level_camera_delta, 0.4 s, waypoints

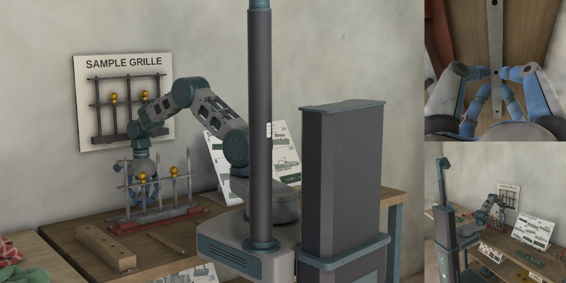R -261 553 1794, 0 100 0, 17 0 99, 28, tips 0 -24 157, 23 0 158, 0 23 158, -23 0 158. Base. Camera 600, 0 19 98, 100 2 0

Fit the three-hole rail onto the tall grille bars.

R498531504500497500522t500490500i512500500m500512500r488500500 B500500500
